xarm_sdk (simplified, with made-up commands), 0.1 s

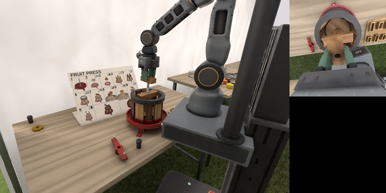R 345 9 276, 0 0 -100, -33 -94 0, 35. Base. Camera -19 717 500, 44 -81 -38, -87 -49 3
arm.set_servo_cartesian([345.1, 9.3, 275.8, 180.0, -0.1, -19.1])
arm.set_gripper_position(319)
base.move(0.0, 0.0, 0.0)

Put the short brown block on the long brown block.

arm.set_servo_cartesian([345.3, 8.9, 273.8, 180.0, -0.2, -19.1])
arm.set_gripper_position(239)
base.move(0.1, 0.0, 0.0)
